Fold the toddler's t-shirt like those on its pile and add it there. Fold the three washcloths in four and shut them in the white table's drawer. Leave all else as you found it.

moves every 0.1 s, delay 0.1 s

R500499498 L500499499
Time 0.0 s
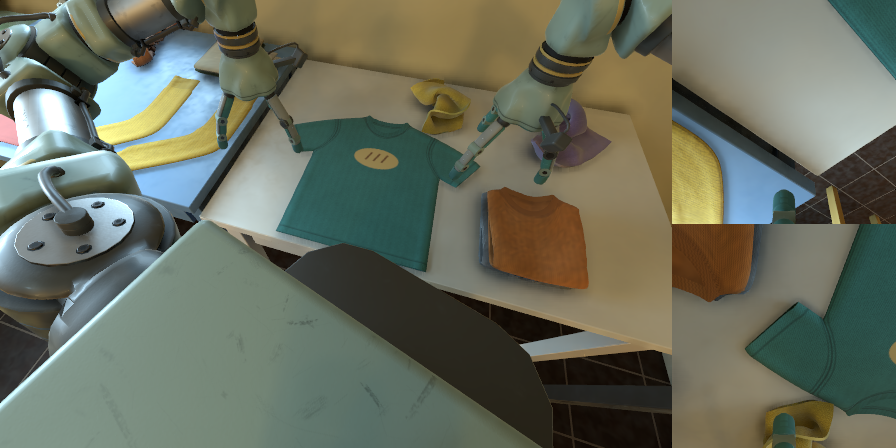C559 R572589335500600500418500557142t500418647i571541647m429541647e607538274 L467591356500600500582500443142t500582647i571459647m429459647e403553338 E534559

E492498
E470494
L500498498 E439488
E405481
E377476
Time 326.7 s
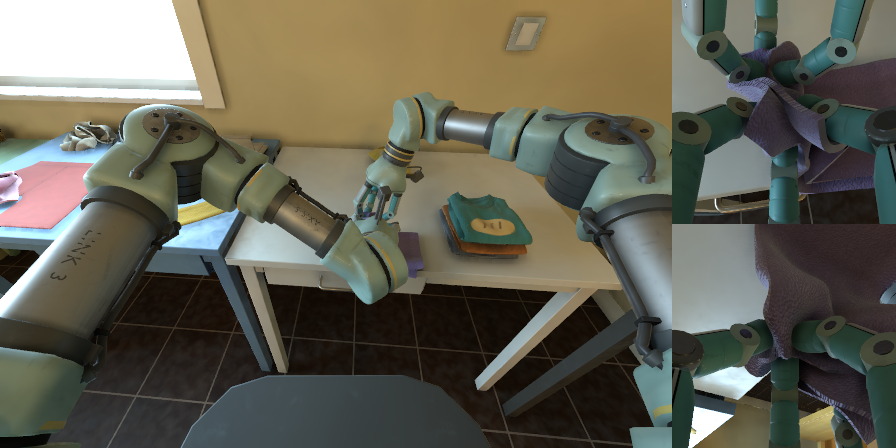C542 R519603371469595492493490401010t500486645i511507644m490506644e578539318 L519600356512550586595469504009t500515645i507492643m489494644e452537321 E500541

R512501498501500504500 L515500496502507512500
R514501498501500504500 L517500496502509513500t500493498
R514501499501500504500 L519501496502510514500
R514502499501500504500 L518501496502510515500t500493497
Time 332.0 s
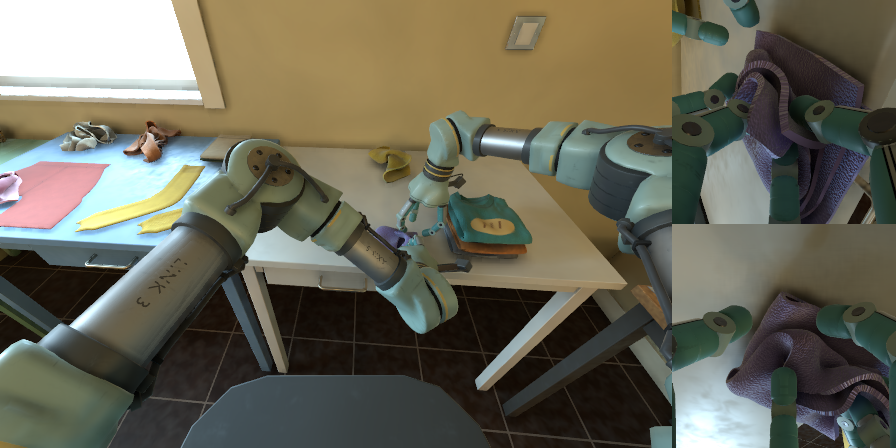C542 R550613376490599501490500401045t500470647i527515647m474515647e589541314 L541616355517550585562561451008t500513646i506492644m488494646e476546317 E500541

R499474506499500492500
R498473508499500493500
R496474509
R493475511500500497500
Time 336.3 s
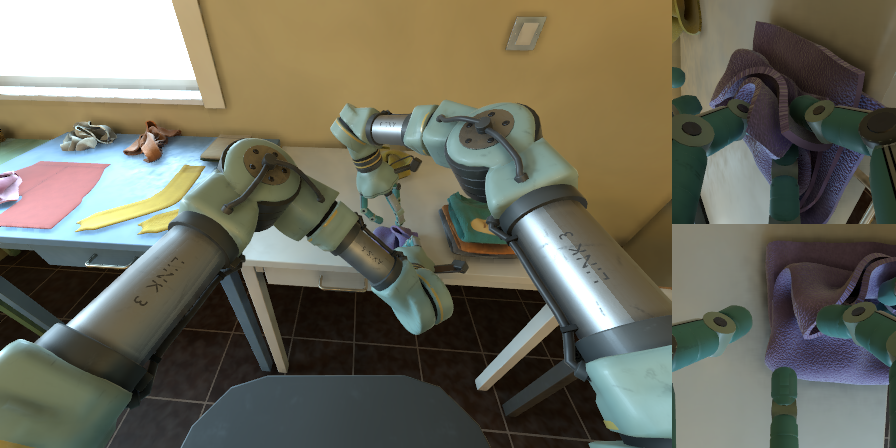C542 R534607376542591496446521418045t500470647i527515647m474515647e547538321 L540617355517550585562561451008t500513646i506492644m488494646e475546317 E500541

R501510496
R502506497 L498499498
R504502498
R506500498
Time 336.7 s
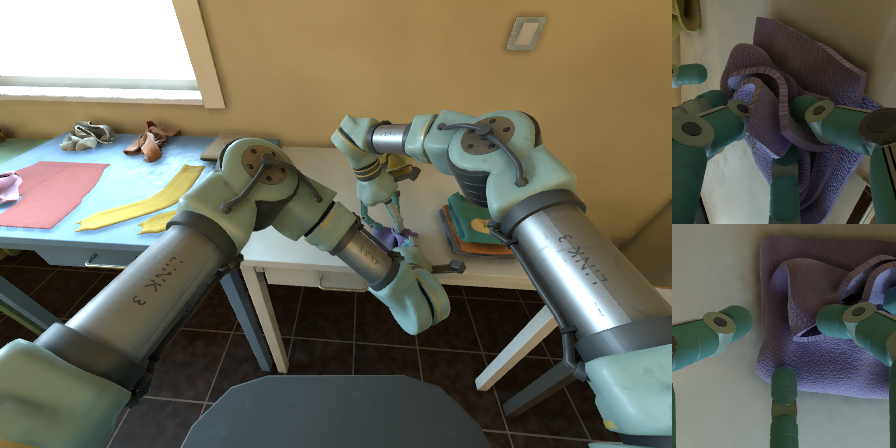C542 R534611376542591496446521418045t500470647i527515647m474515647e548540321 L539617355517550585562561451008t500513646i506492644m488494646e474546318 E500541

R509498497 L499499499
R513498497
R515498497
R517498497
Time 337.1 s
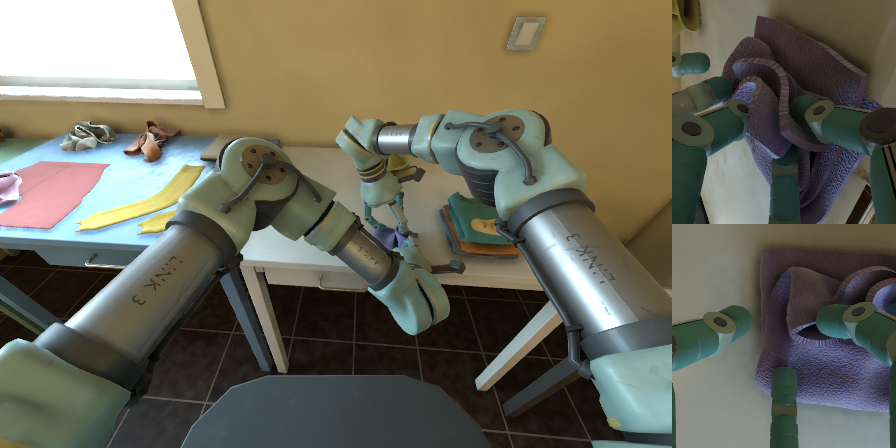C542 R537612375542591496446521418045t500470647i527515647m474515647e551539321 L539617354517550585562561451008t500513646i506492644m488494646e474546318 E500541

R519498497
R519498497
R519498497
R517498498
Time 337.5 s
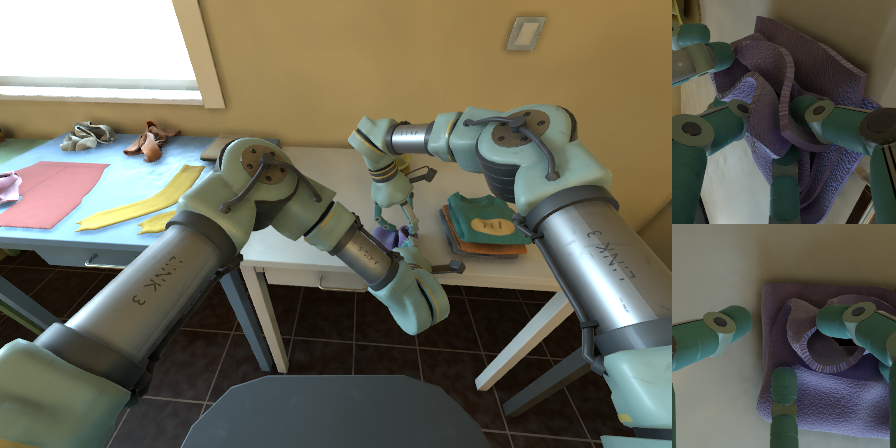C542 R543612375542591496446521418045t500470647i527515647m474515647e557537321 L539617355517550585562561451008t500513646i506492644m488494646e474546318 E500541

R517499498
R517500498
R518500498
R518500498
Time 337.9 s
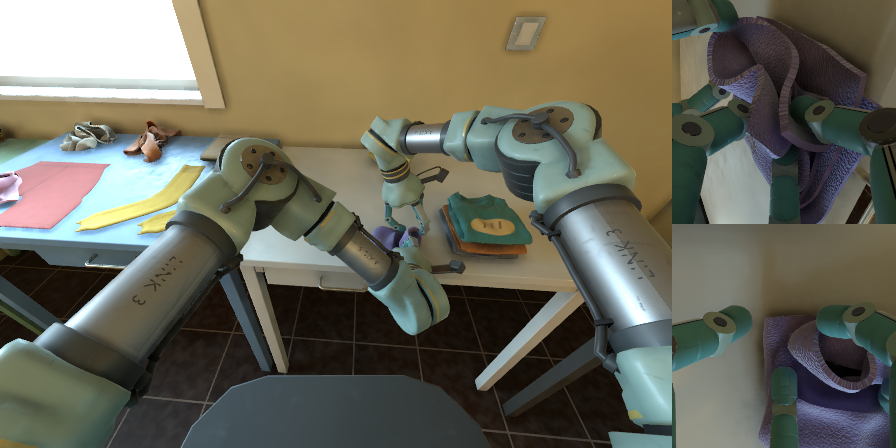C542 R550612375542591496446521418045t500470647i527515647m474515647e562537320 L539617355517550585562561451008t500513646i506492644m488494646e474546318 E500541

R518501498
R516501498
R514501499
R509500500500499501500
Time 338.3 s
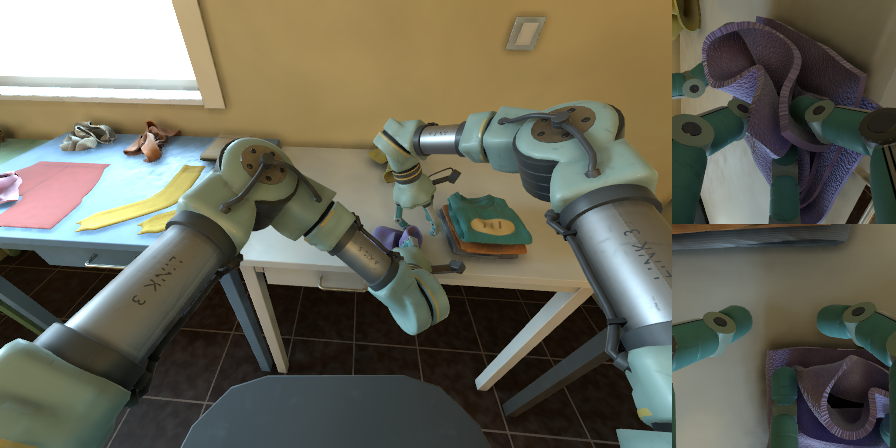C542 R556612375542591496446521418045t500470647i527515647m474515647e567536320 L539617354517550585562561451008t500513646i506492644m488494646e474546318 E500541

R505497501499497503500
R501491503498493507500
R499483505498490510500
R497475507498489512500
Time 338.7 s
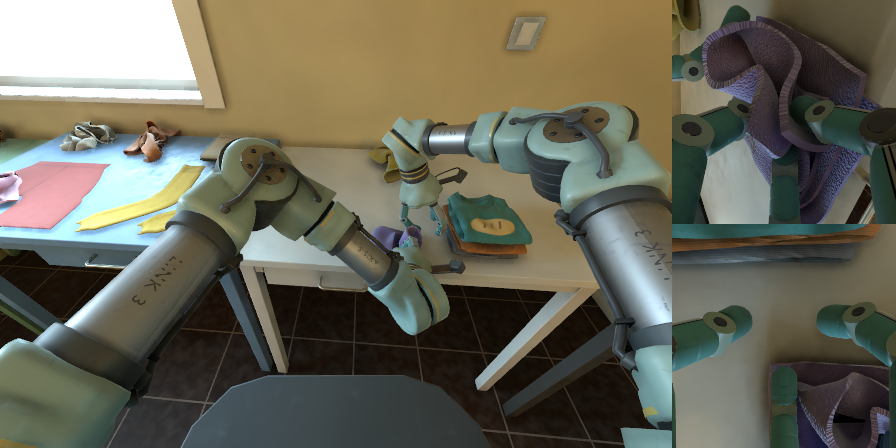C542 R559612375539592496449518416045t500470647i527515647m474515647e570536319 L539617354517550585562561451008t500513646i506492644m488494646e474546318 E500541

R496470508498489512500
R495469508498489512500
R495472507498490510500
R497478505499492508500
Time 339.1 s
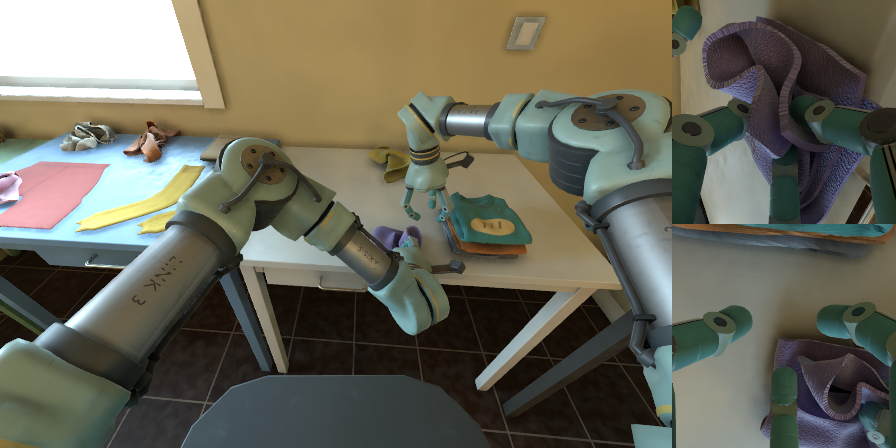C542 R557604378526597498458509410045t500470647i527515647m474515647e574532318 L539617354517550585562561451008t500513646i506492644m488494646e474546318 E500541

R498484503499495506500
R499490501
hold
R499497499500499500500
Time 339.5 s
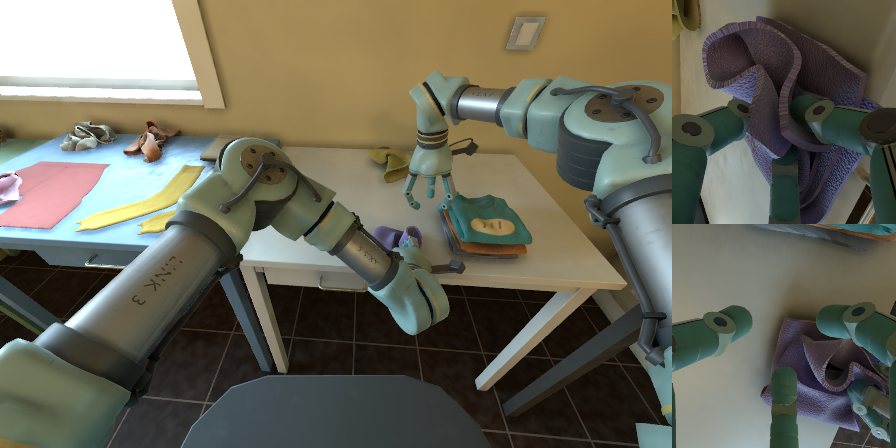C542 R556598380518598498464505407045t500470647i527515647m474515647e575531317 L539617355517550585562561451008t500513646i506492644m488494646e474546318 E500541

hold
hold
R499499498
hold
hold
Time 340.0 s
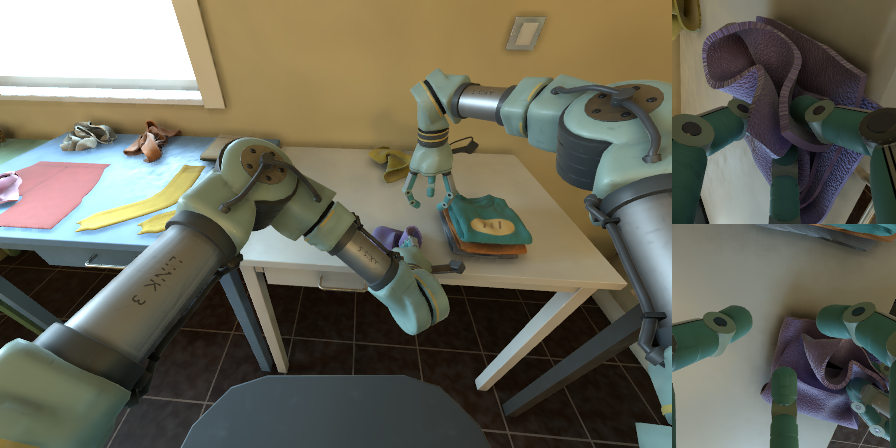C542 R556597380518598498465505406045t500470647i527515647m474515647e574530317 L539617355517550585562561451008t500513646i506492644m488494646e474546318 E500541

L498499499
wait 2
Lt500494497i497506497m509504495
L499498498t500499499i502503500m503501498
Lt500504500i508500502m497498500
Lt500506501i510498503m495497501
Lt500506501i510497503m495497501
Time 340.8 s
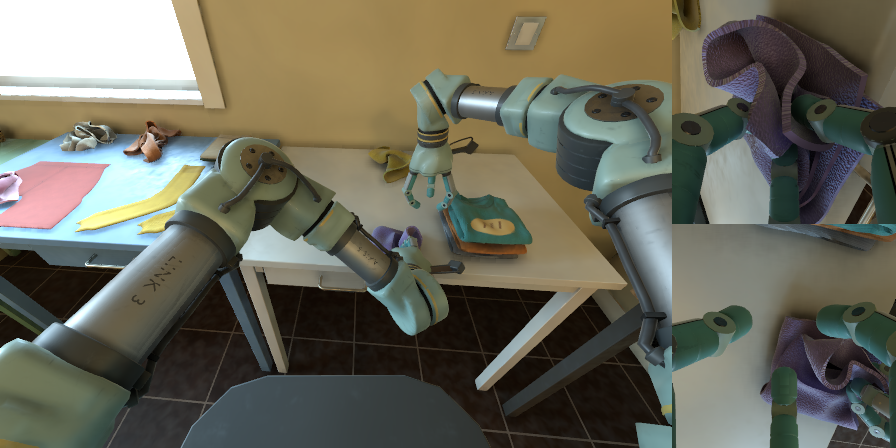C542 R556597380518598498465505406045t500470647i527515647m474515647e574530317 L538617354517550585562561451010t500514646i508493644m488493646e473546318 E500541

Lm495498501
Li502499501m496498501
L500499498
L501499498i499500500
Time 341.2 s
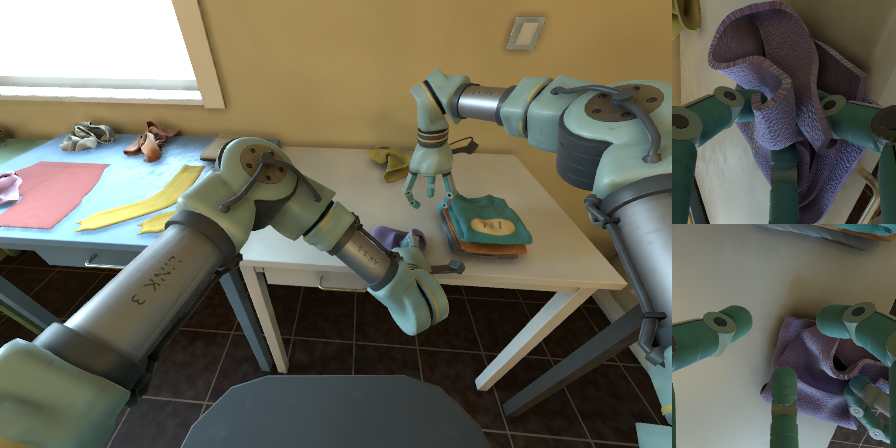C542 R556597380518598498465505406045t500470647i527515647m474515647e574530317 L538617354517550585562561451023t500519647i517490647m483490646e474546318 E500541

L502499497t500502500
L501498497t500509500i506497499m493496500
Lt500511500m492496500
L500497497t500510500m492496500
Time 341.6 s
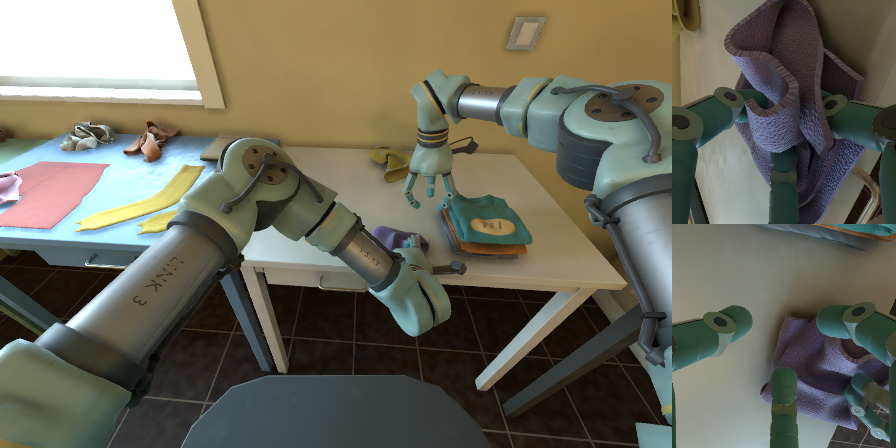C542 R556597380518598498465505406045t500470647i527515647m474515647e574530317 L539617354517550585562561451027t500522646i517490647m481488647e474546317 E500541

L499497497
L499496497t500502500i499500500m499500500
L498496497t500495499i494503498m506504498
L498496497t500490498i490506496m511507496
